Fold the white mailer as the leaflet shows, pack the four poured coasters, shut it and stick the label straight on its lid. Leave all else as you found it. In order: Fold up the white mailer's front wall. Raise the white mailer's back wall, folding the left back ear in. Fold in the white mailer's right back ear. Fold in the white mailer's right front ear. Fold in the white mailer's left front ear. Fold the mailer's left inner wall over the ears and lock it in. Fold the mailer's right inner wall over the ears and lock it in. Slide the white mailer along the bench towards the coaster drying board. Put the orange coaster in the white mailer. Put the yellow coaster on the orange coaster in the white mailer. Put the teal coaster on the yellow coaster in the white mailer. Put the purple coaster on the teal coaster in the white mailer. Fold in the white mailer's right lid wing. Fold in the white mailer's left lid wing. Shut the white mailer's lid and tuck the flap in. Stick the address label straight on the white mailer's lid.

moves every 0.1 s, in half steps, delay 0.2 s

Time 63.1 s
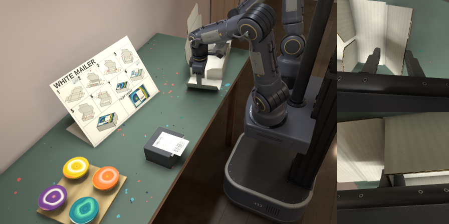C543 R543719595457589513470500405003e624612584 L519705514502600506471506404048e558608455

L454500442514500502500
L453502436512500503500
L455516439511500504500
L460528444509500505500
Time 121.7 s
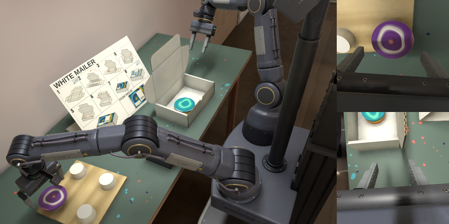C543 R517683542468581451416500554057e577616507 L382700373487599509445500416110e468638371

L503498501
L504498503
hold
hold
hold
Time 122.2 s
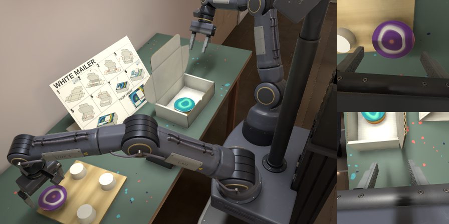C543 R517683542468581451416500554057e577616507 L382700374487599508445500416110e469637371

L506518499
L510538497
L507542496
L504532498500500500474
L502520499
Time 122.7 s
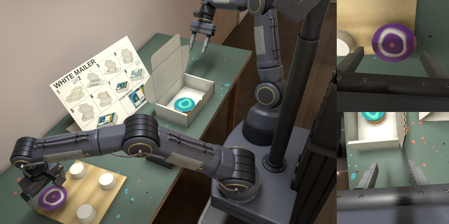C543 R517683542468581451416500554057e577616507 L383704373487599508445500416110e469637371

L502510499
hold
hold
hold
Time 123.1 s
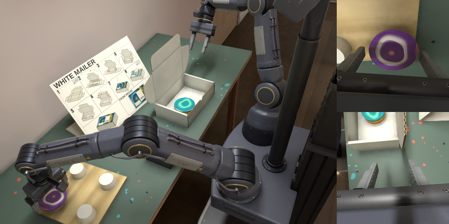C543 R517683542468581451416500554057e577616507 L383709373487599508445500416099e469638370

hold
hold
L504456505500500500490
L512416510
L537420531
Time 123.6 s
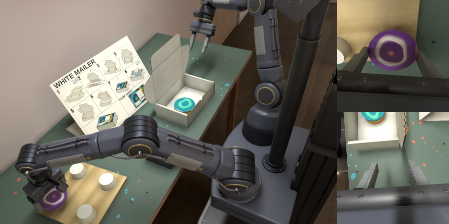C543 R517683542468581451416500554057e577616507 L384709373487599508445500416092e469637370

L563452551
L578478564
L583492569e565442515
L585498569
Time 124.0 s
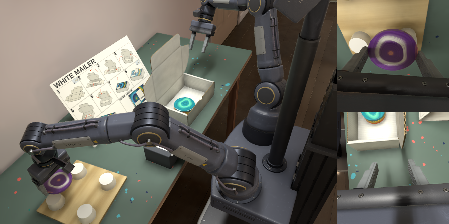C543 R517683542468581451416500554057e577616507 L392695381486599508446499416092e476629372

L585498569
L582498567
L583500569
L580500568
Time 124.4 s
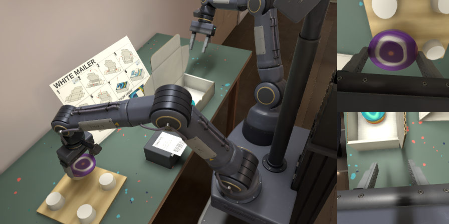C543 R517683542468581451416500554057e577616507 L410695396486599508446499416092e490617374

L584498570
L584498570
L584498570
L582498567
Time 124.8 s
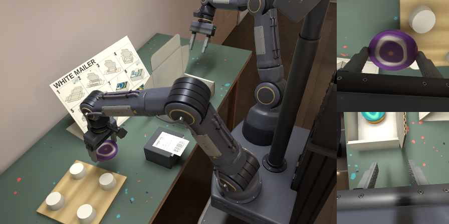C543 R517683542468581451416500554057e577616508 L428695411486599508446499416092e500612373

L582498567
L583498569
L581500569
L582500571
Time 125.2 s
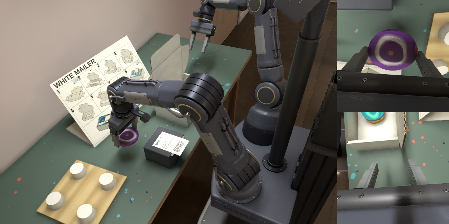C543 R517683542468581451416500554057e577616508 L445695426486599508446499416092e507609372

L580500572
L577500576
L572502578
L570502579
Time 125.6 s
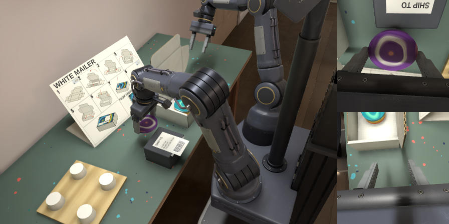C543 R517683542468581451416500554057e577616508 L462695441486599508446499416092e510608375

L569502582
L568502580
L568502580
L571502581
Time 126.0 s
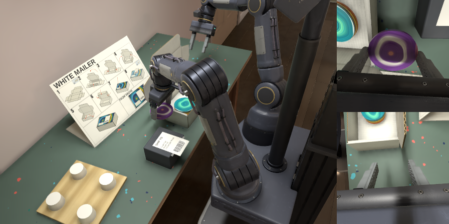C543 R517683542468581451416500554057e577616507 L476696459487599508446499416092e511608385

L571502581
L568502580
L563502574
L540500545
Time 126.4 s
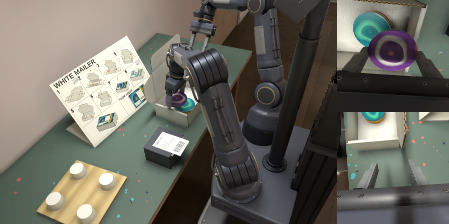C543 R517683542468581451416500554057e577616507 L491697476487599508446499416092e514610399

L514498515
L501498497
hold
L501502497
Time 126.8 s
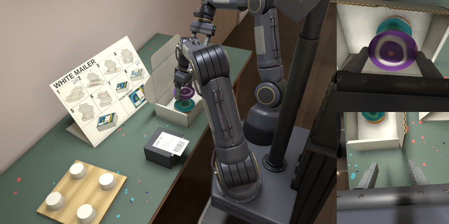C543 R517683542468581451416500554057e577616507 L498697485487599508445499416092e517612407

L499522498
L499544498
L498554496
L499554498
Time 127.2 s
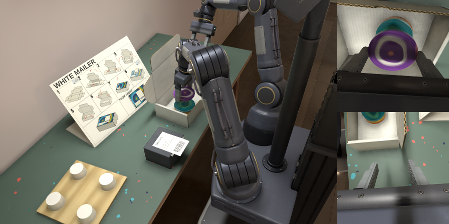C543 R517683542468581451416500554057e577616507 L498701485487599508445499416092e516612408

L499540498
L499528498
L501514497
L501510497
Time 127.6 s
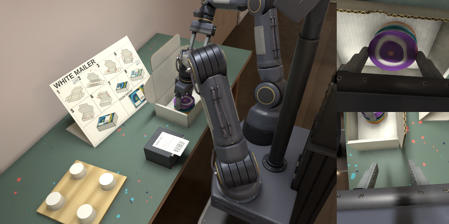C543 R517683542468581451416500554057e577616507 L498711485487599508445499416092e516614412

L501510497
L501512497
L501514497
hold
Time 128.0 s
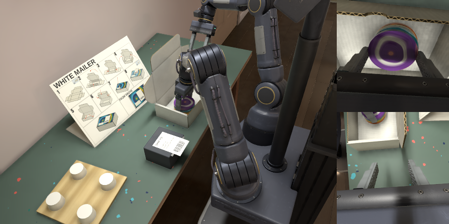C543 R517683542468581451416500554057e577616507 L498713485487599508445500416092e515615413

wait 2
R471500514 L500514496
R443502528500502500500
R428504531
R432502520500502500500
